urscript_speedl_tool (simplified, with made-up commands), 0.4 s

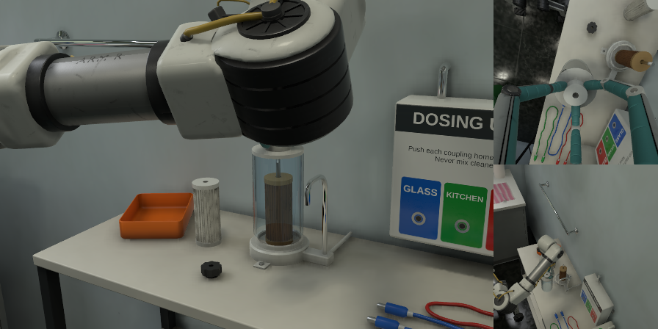R 38 191 777, 0 100 0, 70 0 71, 32, tips 0 -22 199, 19 10 199, -20 12 199. Base. Camera 456, -1 28 96, 100 3 0

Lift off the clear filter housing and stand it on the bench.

speedl(in_tool([-0.011, 0.000, 0.045, 0.00, 0.00, 0.00]), a=5)
rq_move(230)
set_thumb([0.000, 0.000, 0.000])
set_index([0.000, 0.000, 0.000])
set_middle([0.000, 0.000, 0.000])
set_base([0.000, 0.000, 0.000])
